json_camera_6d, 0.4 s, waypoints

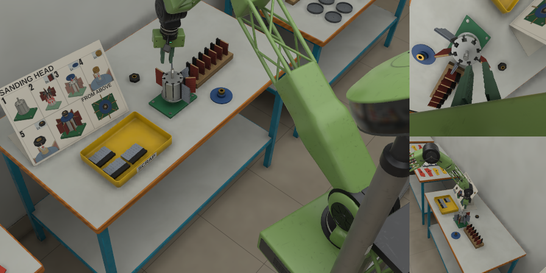R -144 -278 1975, -12 67 73, -97 8 -23, 20. Base. Camera 1506, 3 -65 -76
{"arm": {"position": [-0.144, -0.278, 1.975], "rotation": [0.213, 0.738, -0.640, -0.969, 0.077, -0.233], "gripper": 0.020}, "base": [0.000, 0.000, 0.000]}

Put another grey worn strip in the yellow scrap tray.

{"arm": {"position": [-0.126, -0.269, 2.061], "rotation": [0.080, 0.755, -0.651, -0.996, 0.040, -0.076], "gripper": 0.020}, "base": [0.000, 0.001, 0.000]}
